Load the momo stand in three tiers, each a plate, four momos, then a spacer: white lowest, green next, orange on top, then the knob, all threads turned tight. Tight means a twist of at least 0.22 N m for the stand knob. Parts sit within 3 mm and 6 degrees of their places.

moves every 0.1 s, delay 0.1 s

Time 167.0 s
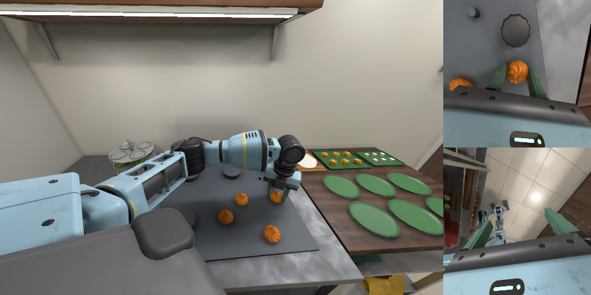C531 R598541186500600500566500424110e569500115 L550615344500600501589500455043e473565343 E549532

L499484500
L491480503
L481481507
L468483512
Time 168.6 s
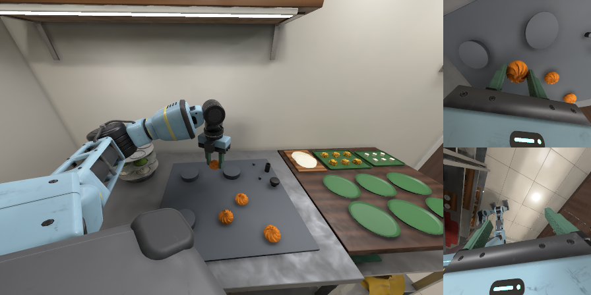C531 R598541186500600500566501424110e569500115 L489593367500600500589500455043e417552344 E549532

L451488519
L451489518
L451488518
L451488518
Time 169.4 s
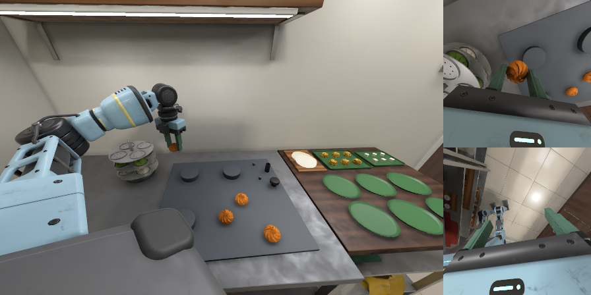C531 R598541186500600500566501424110e569500115 L447583384500600500589500455043e394545330 E549532

L451488518e490499492
L453489518
L455489517
L467492512
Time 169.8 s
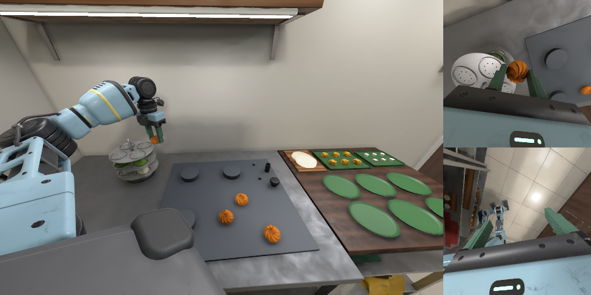C531 R598541186500600500566500424110e569500115 L425578392500600500589500455043e390544327 E549532

L479495508
L490498504
hold
hold
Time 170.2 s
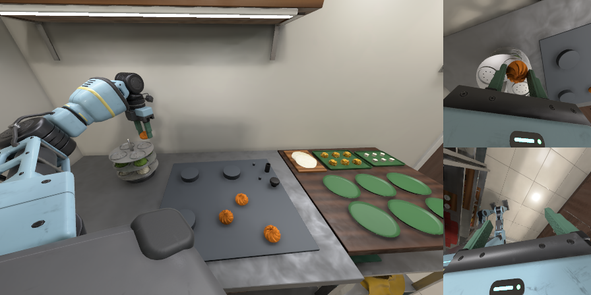C531 R598541186500600500566500424110e569500115 L415575396499600500589501455043e390543327 E549532

hold
L497505497
L494510493
L493515492
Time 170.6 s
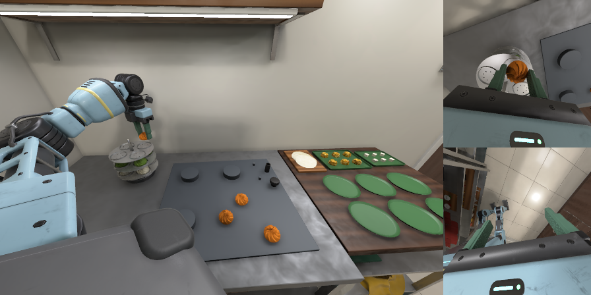C531 R598541186500600500566500424110e569500115 L414577395499600500589501455043e389543326 E549532

L495517493
L497514496
L499509499500501500511
L500504500
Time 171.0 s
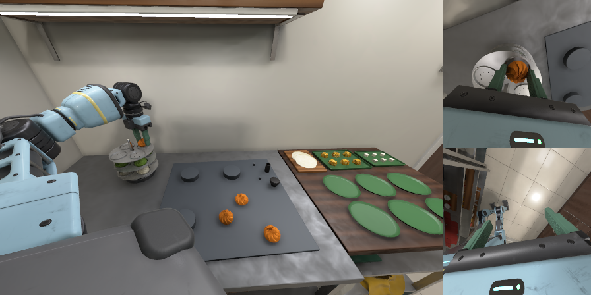C531 R598541186500600500566500424110e569500115 L412583392499600500589501455043e385542322 E549532

hold
hold
hold
hold
L500492500
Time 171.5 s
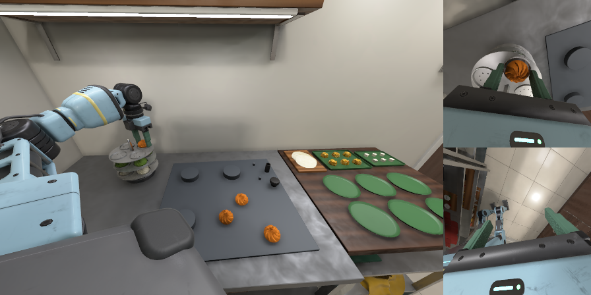C531 R598541186500600500566500424110e569500115 L412584392499600500589501454054e385542322 E549532

L501484500
L506480496
L513482491
L526491483
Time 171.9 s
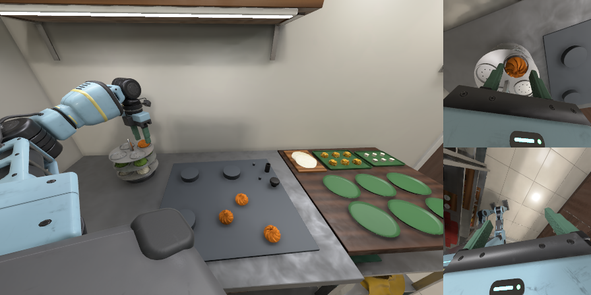C531 R598541186500600500566500424110e569500115 L413578392499600500589501454054e385542322 E549532

L537501476e497504497
L543508472
L545510471
L545511470
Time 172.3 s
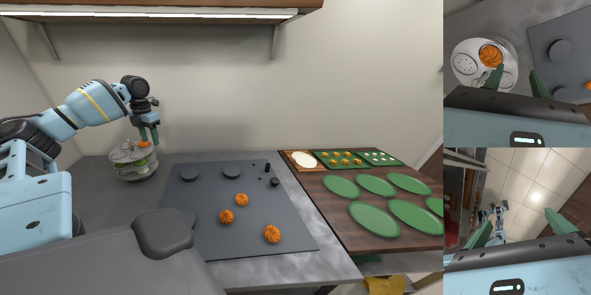C531 R598541186500600500566500424110e569500115 L428577382499600501589501454054e385543322 E549532

L546511469
L546511470
L546511470
L546511470
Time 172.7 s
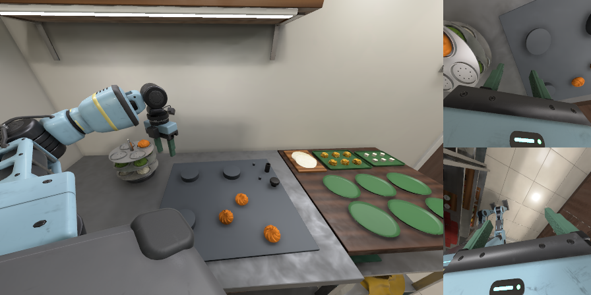C531 R598541186500600500566500424110e569500115 L447582369499600501589501454054e387543324 E549532

L545511470
L546511470
L546511471
L545511471
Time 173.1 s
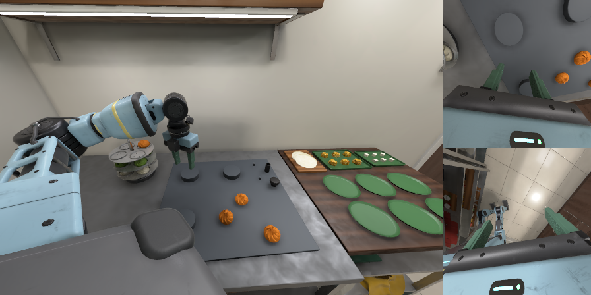C531 R598541186500600500566500424110e569500115 L467587356499600500589501454054e396546332 E549532

L545511470
L546511470e541509522
L546511470
L546510470
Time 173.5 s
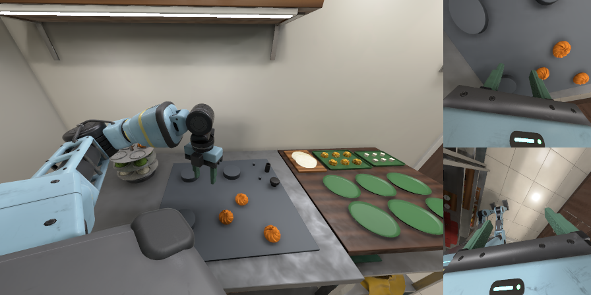C531 R598540186500600500566500424110e569500115 L487591342499600500589501454054e411550341 E549532

L545511470
L546511470
L546511470
L546511470
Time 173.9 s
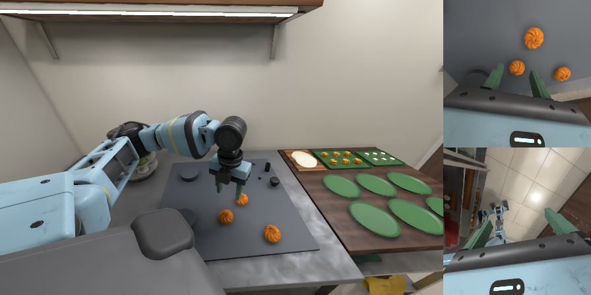C531 R598540185500600500566500425110e569500115 L507595329499600500589501454054e434554348 E549532

L545511470
L544510471
L542509473
L532507479e536503492
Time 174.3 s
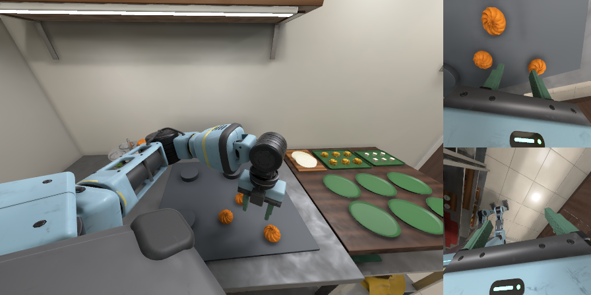C531 R598540185500600500566500425110e569500115 L526600316499600500589501454054e458559348 E549532

L521505486e522500494
L509502494
L502501498
L500500500
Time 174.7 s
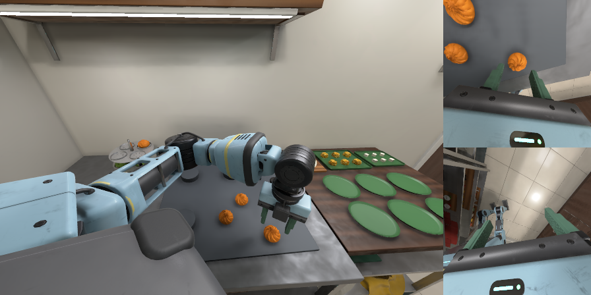C531 R598541186500600500566500424110e569500115 L536603309499600500589501454054e469561345 E549532

hold
L500501500
L500506501
L500512501500499499500
L500520501
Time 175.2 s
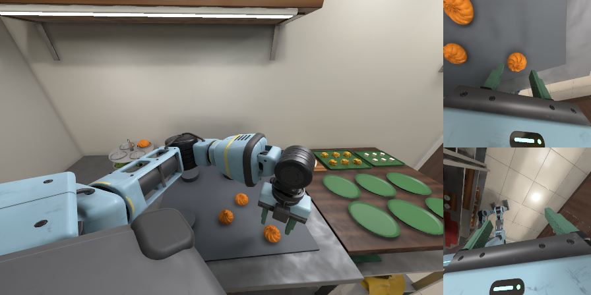C531 R598541186500600500566500424110e569500115 L536604310500600500589500454054e469562345 E549532

L500525501500500500497
L500522500500500500496
L500515500
L500506500500500500497
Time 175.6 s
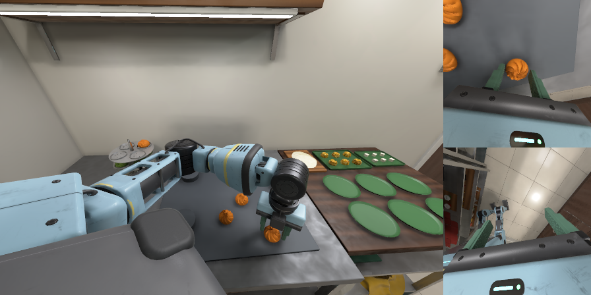C531 R598541186500600500566500424110e569500115 L536613310500600500589500455050e468566344 E549532

hold
hold
L500501500500500500497
hold
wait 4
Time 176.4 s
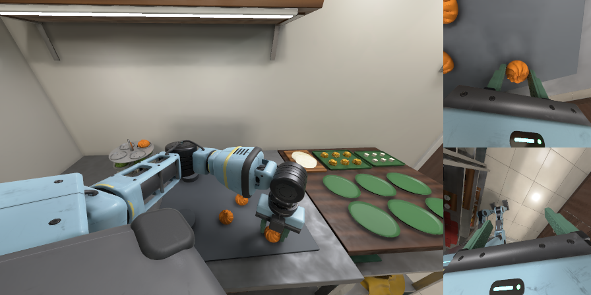C531 R598541186500600500566500424110e569500115 L536615310500600500589500455045e468567344 E549532

L500500500500500500497
L500500500500500500496
L500500500500500500509
L500500500500500500497
L500500500500500500496
L500500500500500500509
L500500500500500500497
L500500500500500500496
L500500500500500500509
L500500500500500500497
hold
L500500500500500500496
L500500500500500500509
L500500500500500500509
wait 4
L500493500
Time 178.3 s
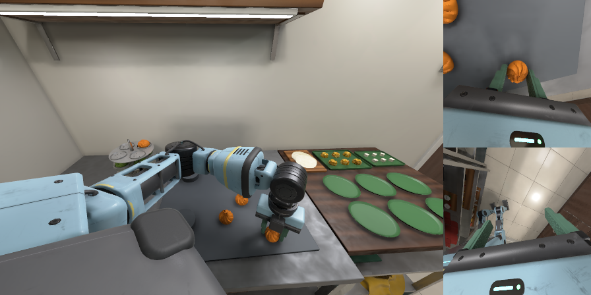C531 R598541186500600500566500424110e569500115 L536615310500600500589500455041e468567344 E549532

L499485501
L492480503
L482480507
L469481513
